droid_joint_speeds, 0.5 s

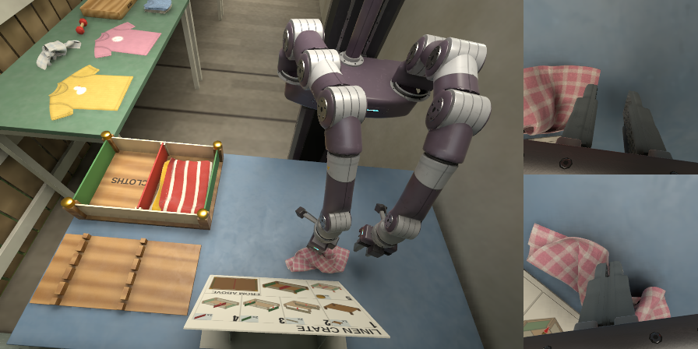R joints -17 88 -15 76 0 32 -50, 532 -47 858, -1 0 -100, -92 40 1, 2. L joints -9 65 21 63 3 31 -7, 525 109 874, -1 -3 -100, 24 97 -3, 30. Torso joints 851. Base. Camera 808 -234 1644, -56 -2 -83, -14 99 6

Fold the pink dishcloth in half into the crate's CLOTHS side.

[0.03, 0.01, -0.01, -0.05, -0.02, 0.05, -0.06, 1.00, -0.06, 0.17, -0.04, -0.14, 0.07, 0.02, -0.27, 0.68, 0.000, 0.000, 0.000, 0.000]
